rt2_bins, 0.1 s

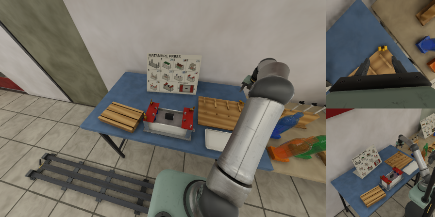R 691 -276 944, 19 -14 -97, -59 -81 0, 64. Base. Head 12 50. Camera 8 167 1449, 63 14 -76, 22 -98 0

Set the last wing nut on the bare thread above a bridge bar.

0 132 122 117 129 128 131 107 128 128 128 128 128
